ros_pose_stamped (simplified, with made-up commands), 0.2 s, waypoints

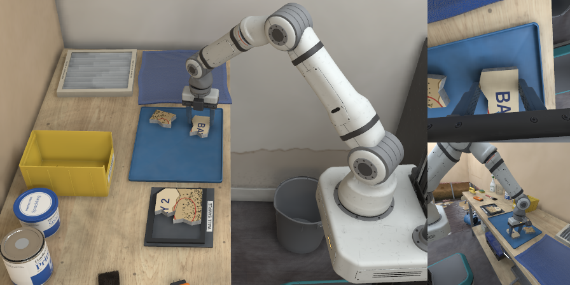R 500 -384 26, 0 0 -100, -98 20 0, 62. Base. Camera 539 1018 1237, -4 -73 -68, -100 5 1
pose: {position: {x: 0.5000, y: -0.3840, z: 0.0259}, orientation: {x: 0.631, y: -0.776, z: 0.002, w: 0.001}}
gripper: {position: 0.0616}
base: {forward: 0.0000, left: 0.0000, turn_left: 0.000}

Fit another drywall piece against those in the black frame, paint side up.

pose: {position: {x: 0.5002, y: -0.3840, z: 0.0292}, orientation: {x: 0.631, y: -0.776, z: 0.002, w: 0.001}}
gripper: {position: 0.0515}
base: {forward: 0.0001, left: 0.0000, turn_left: 0.000}
